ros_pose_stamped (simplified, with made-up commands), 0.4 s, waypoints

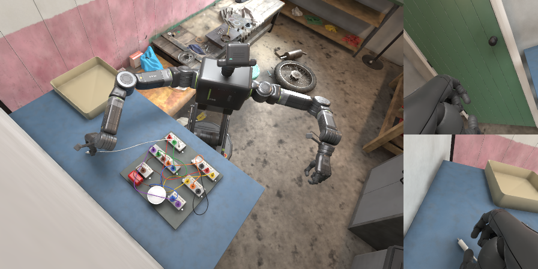R 525 -604 65, 23 -27 -93, -77 -64 0, 11, tips 18 29 106, 17 65 108, 6 43 74, -10 40 66, -21 39 60. L 535 440 192, 37 -21 -91, -93 0 -38, 11, tips 17 -29 106, 17 -65 108, 6 -44 74, -10 -40 66, -21 -39 59. Base. Camera 968 -122 1103, -53 4 -85, -13 98 13
right_pose: {position: {x: 0.5245, y: -0.6042, z: 0.0651}, orientation: {x: 0.892, y: -0.415, z: 0.164, w: 0.076}}
right_gripper: {position: 0.0107}
right_thumb: {thumb_x: 0.0175, thumb_y: 0.0287, thumb_z: 0.1061}
right_index: {index_x: 0.0175, index_y: 0.0654, index_z: 0.1075}
right_middle: {middle_x: 0.0064, middle_y: 0.0434, middle_z: 0.0741}
right_ring: {ring_x: -0.0097, ring_y: 0.0400, ring_z: 0.0661}
right_little: {little_x: -0.0211, little_y: 0.0388, little_z: 0.0598}
left_pose: {position: {x: 0.5353, y: 0.4402, z: 0.1918}, orientation: {x: -0.677, y: 0.704, z: -0.208, w: 0.062}}
left_gripper: {position: 0.0109}
left_thumb: {thumb_x: 0.0171, thumb_y: -0.0286, thumb_z: 0.1059}
left_index: {index_x: 0.0175, index_y: -0.0653, index_z: 0.1076}
left_middle: {middle_x: 0.0064, middle_y: -0.0437, middle_z: 0.0740}
left_ring: {ring_x: -0.0103, ring_y: -0.0404, ring_z: 0.0657}
left_little: {little_x: -0.0212, little_y: -0.0390, little_z: 0.0594}
base: {forward: 0.0000, left: 0.0000, turn_left: 0.000}

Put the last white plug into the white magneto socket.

right_pose: {position: {x: 0.5265, y: -0.6107, z: 0.0484}, orientation: {x: 0.856, y: -0.476, z: 0.176, w: 0.095}}
right_gripper: {position: 0.0111}
right_thumb: {thumb_x: 0.0176, thumb_y: 0.0287, thumb_z: 0.1061}
right_index: {index_x: 0.0175, index_y: 0.0651, index_z: 0.1074}
right_middle: {middle_x: 0.0063, middle_y: 0.0437, middle_z: 0.0735}
right_ring: {ring_x: -0.0097, ring_y: 0.0399, ring_z: 0.0659}
right_little: {little_x: -0.0209, little_y: 0.0388, little_z: 0.0598}
left_pose: {position: {x: 0.5354, y: 0.4404, z: 0.1915}, orientation: {x: -0.677, y: 0.703, z: -0.208, w: 0.062}}
left_thumb: {thumb_x: 0.0163, thumb_y: -0.0289, thumb_z: 0.1060}
left_index: {index_x: 0.0174, index_y: -0.0649, index_z: 0.1075}
left_middle: {middle_x: 0.0064, middle_y: -0.0439, middle_z: 0.0742}
left_ring: {ring_x: -0.0103, ring_y: -0.0404, ring_z: 0.0656}
left_little: {little_x: -0.0215, little_y: -0.0389, little_z: 0.0596}
